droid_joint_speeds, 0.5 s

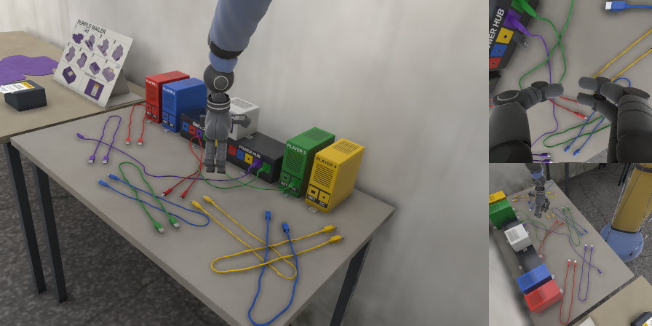R joints 30 91 -66 103 -51 -12 -74, 463 -762 99, 8 -7 -99, -99 12 -8, 22, tips 0 -23 159, 15 22 160, -15 22 160. Torso joints 919. Base. Camera -518 -732 673, 86 -9 -50, -4 -99 11

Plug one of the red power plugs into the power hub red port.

[-0.03, -0.04, 0.03, 0.08, -0.07, 0.00, -1.25, 0.86, 0.000, 0.000, 0.000, 0.000, 0.000, 0.000, 0.000, 0.000, 0.000, 0.000, 0.000, 0.000, 0.000]
